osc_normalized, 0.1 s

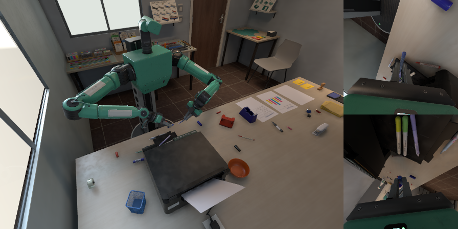R 502 -142 157, 44 64 -63, -82 1 -57, 11. L 510 6 146, -30 -43 -85, 92 9 -37, 8. Base. Camera 1121 -571 927, -60 44 -67, 61 80 -2

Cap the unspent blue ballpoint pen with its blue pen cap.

[0.000, 0.000, 0.000, 0.000, 0.000, 0.000, 1.00, -0.002, -0.065, 0.008, -0.006, 0.008, -0.016, 1.00, 0.000, 0.000, 0.000]
